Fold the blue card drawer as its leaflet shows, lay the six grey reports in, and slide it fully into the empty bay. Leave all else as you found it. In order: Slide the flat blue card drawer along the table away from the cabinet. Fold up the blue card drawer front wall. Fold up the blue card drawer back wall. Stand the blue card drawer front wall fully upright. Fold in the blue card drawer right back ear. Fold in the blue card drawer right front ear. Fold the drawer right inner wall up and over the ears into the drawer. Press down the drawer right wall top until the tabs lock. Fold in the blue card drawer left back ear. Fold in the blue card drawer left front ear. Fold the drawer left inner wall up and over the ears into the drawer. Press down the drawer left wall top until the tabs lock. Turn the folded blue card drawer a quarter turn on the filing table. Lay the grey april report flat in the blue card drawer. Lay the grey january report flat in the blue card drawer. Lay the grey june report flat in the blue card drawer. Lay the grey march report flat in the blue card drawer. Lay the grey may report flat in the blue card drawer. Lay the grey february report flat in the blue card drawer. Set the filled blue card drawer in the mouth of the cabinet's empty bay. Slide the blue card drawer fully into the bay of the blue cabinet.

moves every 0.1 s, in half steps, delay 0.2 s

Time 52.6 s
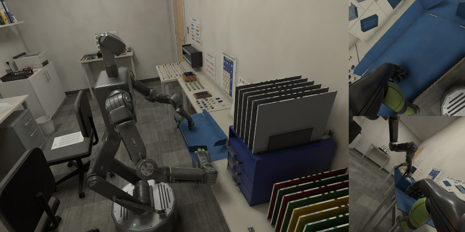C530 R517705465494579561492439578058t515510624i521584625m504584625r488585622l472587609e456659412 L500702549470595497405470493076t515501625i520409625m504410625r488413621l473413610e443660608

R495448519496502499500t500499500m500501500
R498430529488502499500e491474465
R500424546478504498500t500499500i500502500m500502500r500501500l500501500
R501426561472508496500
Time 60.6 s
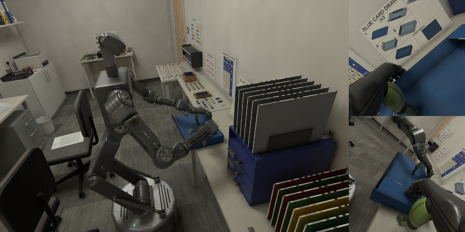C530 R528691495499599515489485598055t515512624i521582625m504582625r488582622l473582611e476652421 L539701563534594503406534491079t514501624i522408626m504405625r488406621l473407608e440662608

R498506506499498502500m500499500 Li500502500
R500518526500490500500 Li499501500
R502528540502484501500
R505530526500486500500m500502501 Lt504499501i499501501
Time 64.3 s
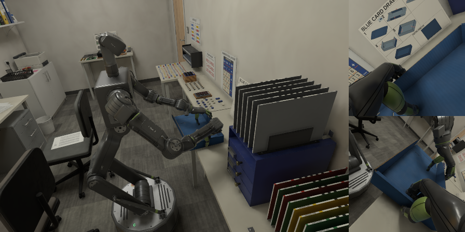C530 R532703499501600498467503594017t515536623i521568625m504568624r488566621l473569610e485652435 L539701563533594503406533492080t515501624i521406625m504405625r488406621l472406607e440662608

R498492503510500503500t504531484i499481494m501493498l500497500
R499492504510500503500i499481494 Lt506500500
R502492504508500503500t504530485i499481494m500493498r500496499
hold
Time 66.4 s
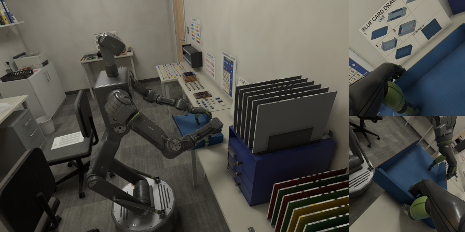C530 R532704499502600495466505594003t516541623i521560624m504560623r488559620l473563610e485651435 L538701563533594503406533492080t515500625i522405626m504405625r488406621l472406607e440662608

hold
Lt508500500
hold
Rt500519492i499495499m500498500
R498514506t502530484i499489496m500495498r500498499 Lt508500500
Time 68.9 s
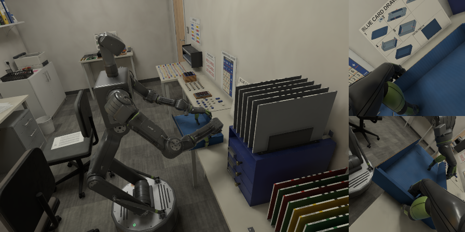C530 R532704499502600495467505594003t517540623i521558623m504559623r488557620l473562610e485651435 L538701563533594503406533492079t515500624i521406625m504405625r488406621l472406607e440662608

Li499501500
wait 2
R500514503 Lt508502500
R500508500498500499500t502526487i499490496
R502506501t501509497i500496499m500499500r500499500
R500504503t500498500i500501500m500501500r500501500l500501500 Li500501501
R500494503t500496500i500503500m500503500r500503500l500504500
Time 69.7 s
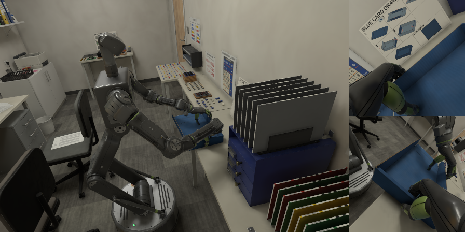C530 R533704499501600495467505594002t517541623i521559623m504558623r488557620l473562610e485651435 L538701563533594503406533492079t515500624i520406625m504405625r488406621l472406607e440662608

R500484500t500496500i500504500m500504500r500504500l500505500
R500484500t500498500 Li501502500
Rm500499500
Rt499495501i500500501m500500501r500503500l500501500
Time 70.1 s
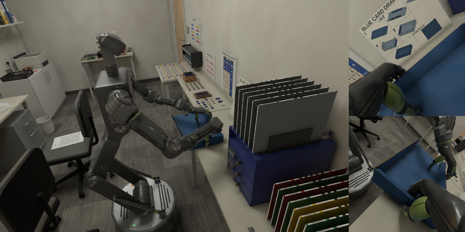C530 R533703499502600495467506594009t517537623i521562623m504561623r488559620l473565610e485651435 L538701563533594503406533492080t516501624i520406626m504405625r488406621l472406607e440662608

Rt499494501m500501502r500504501 Lt507500501
Rt499494501i500500502m500503502
Ri500501501r499502501
Rt499498500 Lt506500500
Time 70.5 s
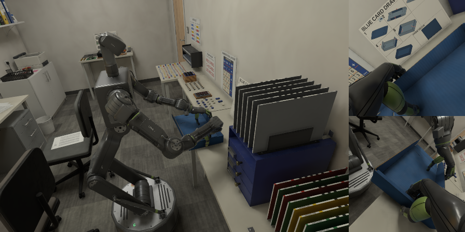C530 R533702499502600495467506594014t516533624i521563624m504562624r488563621l472567610e485651434 L538701563533594503406533492080t516501624i521407626m504405625r488406621l472406607e440662608

Rm500501500 Li501500500
R498496499
Ri500501500 Li500499500
R500498500
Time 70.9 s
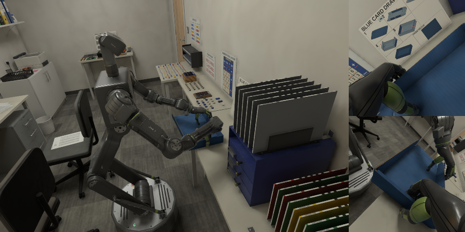C530 R533702499502600495467506594020t515529624i521564625m504564625r487564622l472567610e485651434 L538701563533594503406533492080t516501624i521406626m504405625r488406621l472406607e440662608

Li499500500
R496486502504500501500 Lt506500500
R492462504508502503500
R492446504508502503500t500503500i500499500m500499500r500499500l500498500 Li500501500
R494442501t501512497i499494498m500497499e508480486
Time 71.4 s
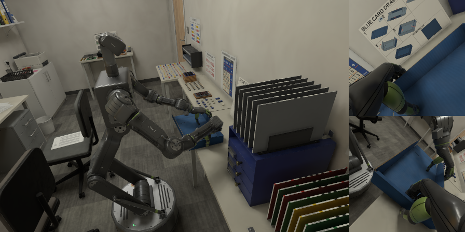C530 R532700499502600496467504594020t515529624i521565625m504564625r487564622l472567610e485651434 L538701563533594503406533492080t515501624i521406625m504405625r488406621l472406607e440662608

R498456499t500505499i499498500m500499500
Rt501513496i499493498m500496499r500499500
R500496500t500499500i500501500m501500500 Lt506499501
Rt501507498i500496499m500497499r500495500l500495500
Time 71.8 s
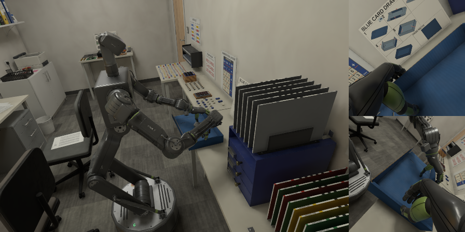C530 R531689500501600500467501595010t516537623i521561624m504563625r487564622l472565610e486647431 L538701563533594503406533492080t515501624i521406625m504405625r488406621l472406607e440661608

Rt499495503i501500502m500497501r500495500l500494500
Ri501500502r500495500l500494500 Lt505500500
Rt499497503i500499501m500497501r500494500l500494500
Rt500502501i500495500m500495500r500495500l500494500
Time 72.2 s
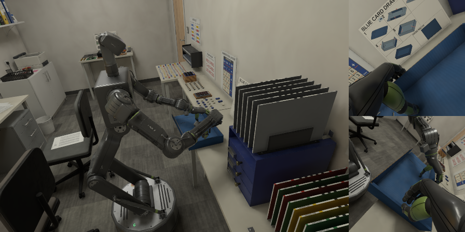C530 R531689500500600500467501595003t516541622i521558624m504560624r487560622l472561610e487647431 L538701563533594503406533492080t515500625i521406625m504405625r488406621l472406607e440661608

Rt500504500i500494500m500495500r500494500l500495500
Rt500506500i500494500m500495500
Rt500504499i500497499m500499500
Rt502518493i499490496m500495498
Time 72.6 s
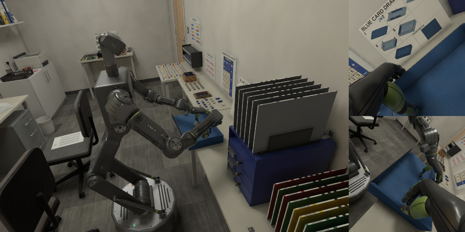C530 R531689500500600500467500595001t515539625i521555626m504555625r487553622l472554610e487647431 L538701563533594503406533492080t515501624i521406625m504405625r488406621l472406607e440661608

R498500499t504530485i498483493m501492496 Lt505499500
Rt505532482i498481491m501491495
R500502500t504522489i500485494m500494497
R500504500t503512494i503489496m500497499
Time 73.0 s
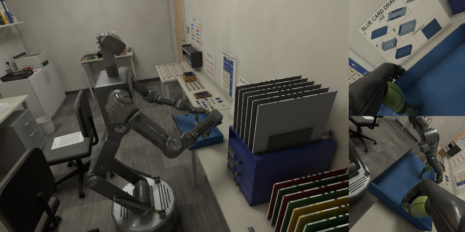C530 R531689500500600500467500595000t514546623i520553626m504551625r487551622l472553610e486647431 L538701563533594503406533492080t515501624i521406625m504405625r488406621l472406607e440662608

R500506500t501503498i500495498m500499500
R498508499t500497500i500498499m500501500 Lt506499501i501501500
R497506500
Rt501505497i499495498m500499499
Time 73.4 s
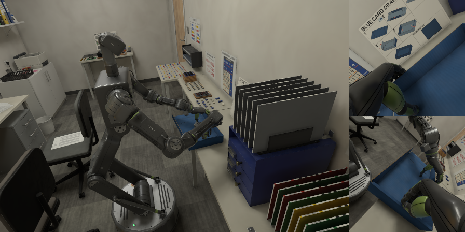C530 R531690500500600500467501595000t515546622i522553626m504551625r487551622l472553610e486648431 L538701563533594503406533492080t515501624i521406625m504405625r488406621l472406607e440662608

Rt503519491i499488495m500494498
Rt505531482i498481491m501491496
Rt505530482m501491496 Li500501500
R497506500t504525486i498483492m501493496r500496500l500496500
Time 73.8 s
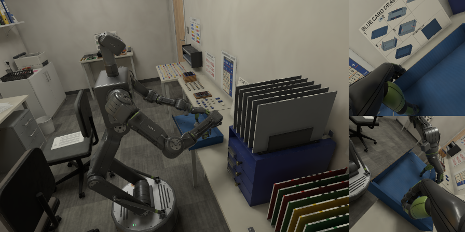C530 R531691500501600500468501595000t514546621i522553625m504551624r487551622l472553610e486648431 L538701563533594503406533492080t515500624i522406625m504405625r488406621l472406607e440662608

R499512502t504519490i500485493m501494497
R500514500t504515493i502486494m501495497 Li499501501
R500518500r500503500l501503499
Rt503513494i499487495r500499500l501500500
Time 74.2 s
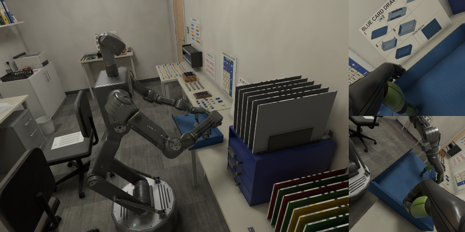C530 R531691500500600500467500595000t513549620i517555626m503551625r487548622l472550610e486648431 L538701563533594503406533492079t515500624i522406625m504405625r488406621l472406607e440662608

R497518500t502508498i498491497m500497499l500499500 Lt505500500
Rt502503500i498493497m500498499
Rt501499502i498494498m500499500r500503500l500502500
Rt501500500l500504500 Li500503500
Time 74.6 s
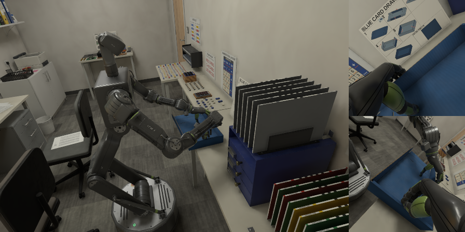C530 R532691500501600500468500595000t515550621i522554626m504551625r487548622l472550610e486648432 L538701563533594503406533492080t515500624i521405626m504405625r488406621l472406607e440662608

Rt501502500i499492497
Rt502503499i499491497m501497498 Lt505501501
R498508499t501499501i499495498m500501499r500504500l499503500 Li500502500
R498492499t501484503i500508500m500509500r500515501l498511501
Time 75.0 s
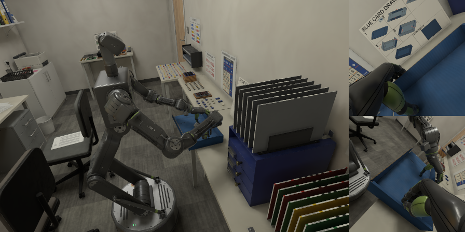C530 R531691500501600500468500595000t514550621i521555626m504552625r487550622l472553609e486648432 L538701563533594503406533492079t515500624i521406625m504405625r488406621l472406607e440662608

R498476506t501473504i501520500m500520501r499525500l499521501
R497466518t501469503i500522500m500524501r500521500l500523500 Lt505503500i500498500m500498500r500497500l500497498
R490472535t500477500i500518499m500516500r501511499l501516499 L496492499t506513497i500490500m500488500r500490500l500493496
R484486556i499508499m500510499r501508499l502510499 L497454500t506515496i500489500
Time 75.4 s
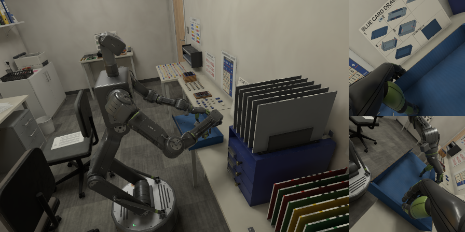C530 R531689500500600499467501595009t515537624i521562626m504561625r487564623l470564611e487647432 L539701563533594503406533492079t515501625i521407625m504405625r488406621l472406607e440662608

R481496567500506500500 L505428514t500512497
R481500571500510500500 L511432531t496503500i500496499r500496500l499494497
R481504574501514498500 L522454550501500496500t495498501l499494497
R484508576501518498500 L533472568501500496500l499494497e506468535
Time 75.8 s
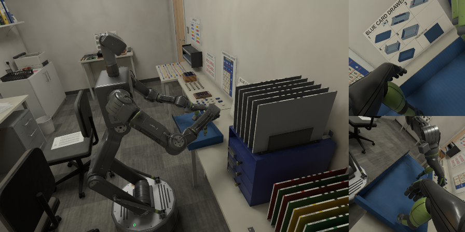C530 R529686511500600499469500595049t515515624i521579625m504579625r487579622l472581610e489648438 L539693564533594503406534491096t520514622i521397625m504394625r488396621l473403606e441660610

R486516567500516500500 L537482579501500496500e504466534
R491524551500514500500 L537486579499500494500e502470530
R493536532 L539486581499498494500
R495550514503504500500 L537486579501498496500
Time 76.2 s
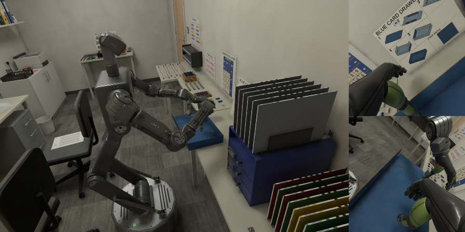C530 R526688527500600499480501598050t515514624i521579625m504580625r487580621l473582610e489651447 L546686578536593504407536492096t515513623i521394624m504394625r488393621l472396603e442653617

R498556503 L538484578501500496500
R500560497 L538486578501500496500
R497544498 L529488558
R497518498 L509494525
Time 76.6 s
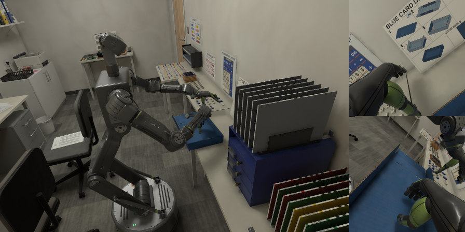C530 R526699532500600500485500599050t515514624i521579625m504580625r487580621l473582610e487655451 L555683596539592504408539491096t515512623i521394624m504394625r488393621l472396602e443647622

L499496502501500498500
hold
R498504496500500500500
hold
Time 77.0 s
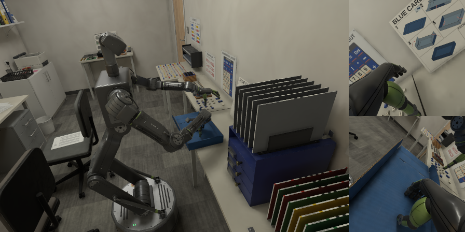C530 R526704532500600500485500599051t515513624i521579625m504580625r487580621l473582610e485656452 L559682604540591504409540491096t515512623i521394624m504394625r488393621l472396602e444644623

hold
L500498497
Rt500501501 L501498496
hold
hold
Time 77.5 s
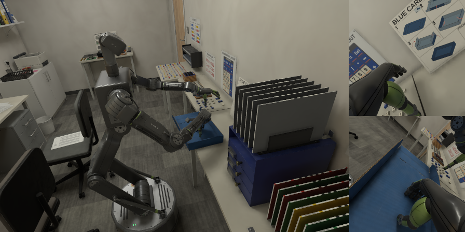C530 R526704532500600500485500599051t515514624i521579625m504580625r487580621l473582610e485656452 L559682604540591504409541491096t515512623i521394624m504394625r488393621l472396602e444644623

hold
R498506496
R498510496t499500500
R498516496
R498520496t499501500
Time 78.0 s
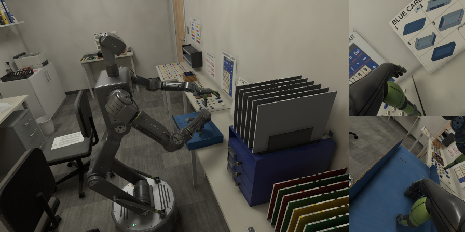C530 R526704532500600500485500599051t516514625i521580625m504580625r487580621l473582610e485656452 L559682604540591504409541491096t515512623i521394624m504394625r488393621l472396602e445644623

hold
R498522493
hold
Rt498503499i500501500
Rt498504499
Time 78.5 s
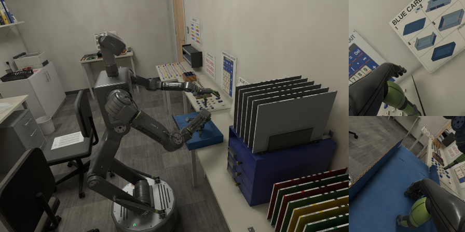C530 R526704533501600499485501599052t516512625i521579625m504580625r487580621l473582610e486656453 L559682604540591504409541491096t515512623i521394624m504394625r488393621l472396602e445644623

L500504497
R496524492t497505500m500500501 L498524499
Ri500501501 L498546499
R498524493t497506501 L497558498
L490554497
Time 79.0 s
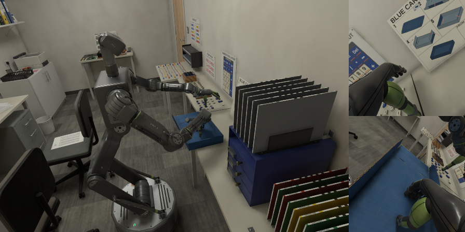C530 R526704533501600500485500599053t516512624i521579625m504580625r487580621l473582610e485656452 L559686604540591504409541491096t515512623i521394624m504394625r488393621l472396602e445645622

Rt497507500i500502500 L465530496
Rt496507500 L442506493e450508522
L435494483e446504524
L440494469e453508515
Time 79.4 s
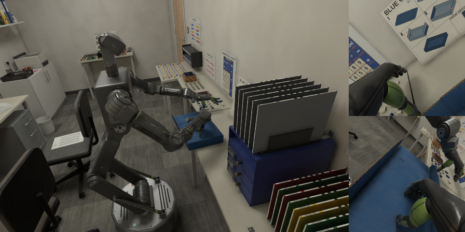C530 R526704533500600500485500599052t516512624i521579626m504580625r487580621l473582610e486656453 L553695603540591504409541491096t515512623i521394624m504394625r488393621l472396602e441651620

L450496456e465514503
Rt496508499i499502500 L460496447e476518494
L473496436e492522484
Rm501500500 L487498432e505524474
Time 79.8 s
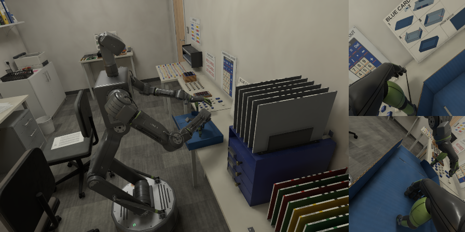C530 R526704533501600500485500599052t516512625i521579625m504580625r487580621l473582610e486656453 L541694596541591504409541491096t515512623i521394624m504394625r488393621l472396602e431653623

R498524493t495509500 L503500431e519526466
L517500432t501501500e529524459
L531500438e539520457
L543500447e545514454
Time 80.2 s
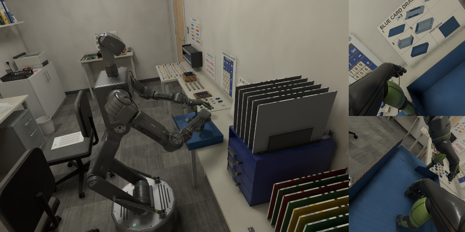C530 R526704533501600500485500599052t515513624i521580625m504580625r487580621l473582610e486656452 L539694581540591504409541491096t515512623i521394624m504394625r488393621l472396602e431658618

L554502456t501500499e551508454
Ri501501501m500499501 L554492469e548498464
Rt495508499 L529454485e533486493
Ri501500501m499499501 L496424499498502499500t501500500e512478524
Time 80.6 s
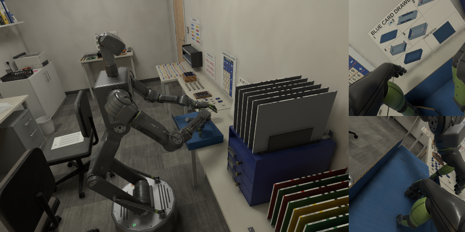C530 R526704532501600499485501599052t515513625i520581625m505580625r487580621l473582610e486656453 L549694570540592504409540491096t515512623i521394624m504394625r488393621l472396602e441661608

L455438509500510500500t500500501e476478550
Ri501500500m499499500 L426468514500520500500t499500501e445478564
L407488516500526500500e422474574
L397500516500528500500e411466575
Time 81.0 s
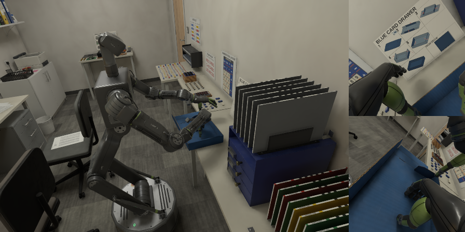C530 R526704532500600500485500599052t516514625i521580626m504580626r487580621l473582610e486656452 L545681569541591502409541496096t516513623i521394624m504394625r488393621l472396602e443657612

Rt495509499 L394506516499528502500e408454573
Ri501500500m499500500 L394504516499528502500e409442569
Ri501500499 L394504516500528500500e410430564
Rt494509499 L395506515500528500500
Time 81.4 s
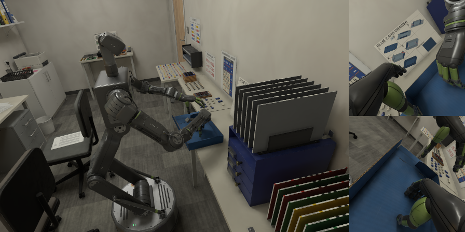C530 R526704532500600500485500599052t515513624i521580626m504580625r487580621l473582610e485656452 L522681573541591494410541515096t515512623i521394624m504394625r488393621l472396602e425650628

L395506515499530502500
L399508516499528502500
Ri499500501 L413518514499524502500
Rt495510499m501500501 L434534510500520503500
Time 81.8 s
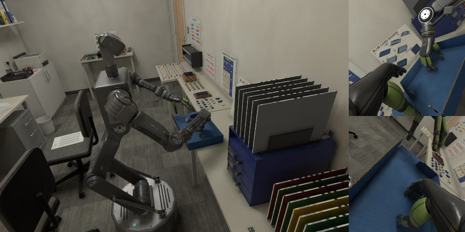C530 R526704532501600499485501599052t515513624i522580625m503579625r487580621l473582610e486656452 L498681577539591485415542533096t515512623i521394624m504394625r488393621l472396602e406633640

L468560506
L501572506
Rm501501500 L535546517499492502500
L558510527500486500500
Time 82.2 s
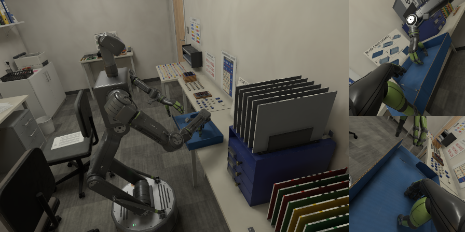C530 R525704532501600500485500599050t514514624i521580626m504579625r487580621l473582610e485656452 L486691579536591481419541543096t515512623i521394624m504394625r488393621l472396602e396625642

Rt498508499 L567496521502482501500
L571494509502482501500
L570494494500482500500
Rt499506500i499500500 L565494482500482500500
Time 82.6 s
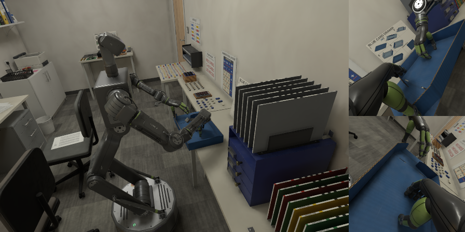C530 R525704533501600500485500599049t513516624i521580626m504580625r487580621l473582610e485656452 L499694583538591485415541534096t515513623i521394624m504394625r488393621l472396602e401633640

L556496470500482500500e543552470
Rt500505500 L549496460500482500500e541556463
L538498451500480500500t500499500e535562454
Rt501504500 L524498446500480500500
